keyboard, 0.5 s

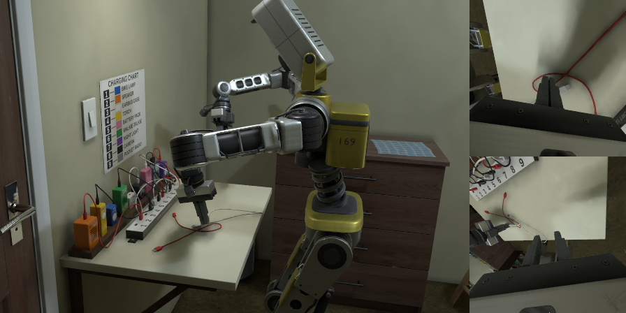R -33 479 1727, 4 89 -46, 33 42 84, 27. L -77 631 1383, 27 96 1, -93 25 28, 1. Base. Camera 672, 1 29 96, 100 -3 0

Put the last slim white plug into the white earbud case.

R> a13 f30 s103 k11 e11 l6 L> d1 r9 s2 k3 q19 l26 x1
